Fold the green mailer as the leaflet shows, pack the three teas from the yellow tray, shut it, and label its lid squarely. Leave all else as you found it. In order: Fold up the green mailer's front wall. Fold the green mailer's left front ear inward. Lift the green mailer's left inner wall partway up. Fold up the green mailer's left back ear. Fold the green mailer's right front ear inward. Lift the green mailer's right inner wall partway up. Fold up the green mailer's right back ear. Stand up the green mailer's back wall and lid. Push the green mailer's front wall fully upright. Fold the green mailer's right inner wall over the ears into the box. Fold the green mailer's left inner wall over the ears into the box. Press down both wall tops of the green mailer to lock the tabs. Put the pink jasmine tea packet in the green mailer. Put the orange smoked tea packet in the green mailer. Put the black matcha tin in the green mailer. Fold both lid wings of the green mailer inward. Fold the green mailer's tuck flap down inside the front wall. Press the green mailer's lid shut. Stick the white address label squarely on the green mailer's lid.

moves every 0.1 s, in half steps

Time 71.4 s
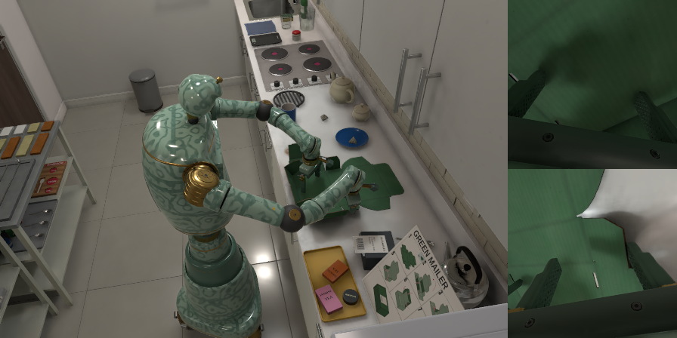C541 R571803540507592538511537408081e508755478 L534815579500600499438499422110e491751637

R496456548524500503500
R497466556
R493484568494500499500
R492506574484500498500
R492528576482500498500
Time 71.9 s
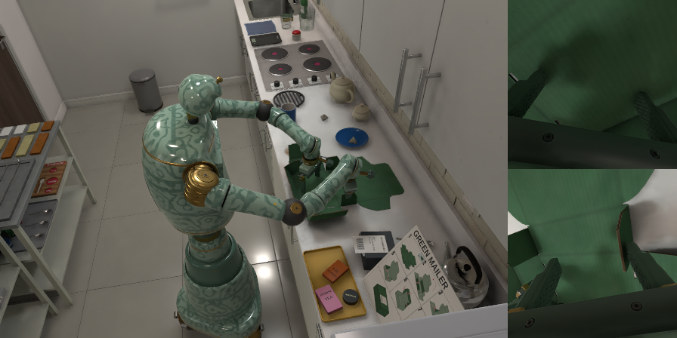C541 R569797553506590543511543410080e510752486 L534815579500600499438499422110e491751637

R495546570484500498500
R495562556
R497568540
R499548520500500500500
R502514502
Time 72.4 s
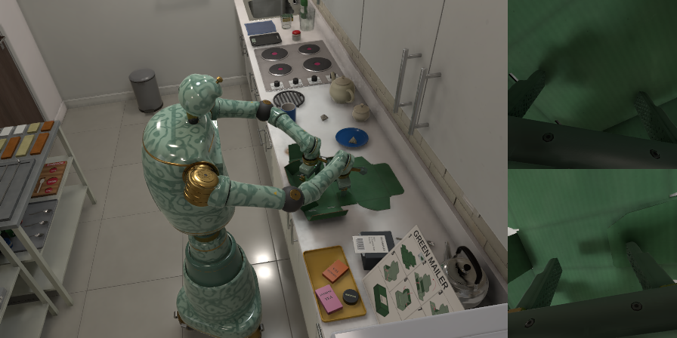C541 R567809567506594535511534407080e509754500 L534815579500600499438499422110e491751637

R502506500 L502500500500500500500
R502506500
hold
R498500498500500500500
hold
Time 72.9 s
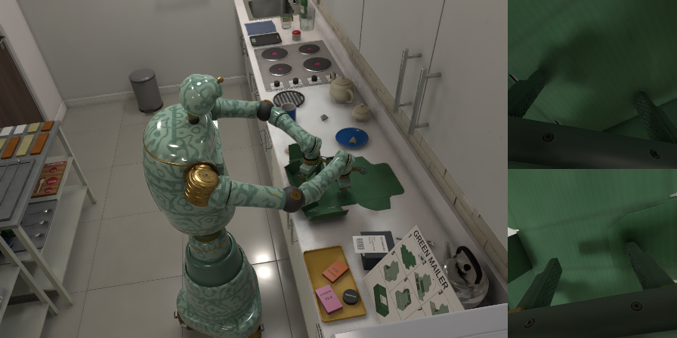C541 R567810567506594535511534407080e509755500 L535814579500600499438499422110e491751637

hold
R501464476496500499500
R505430448488500498500
R511428417480500497500
R513450405476500497500
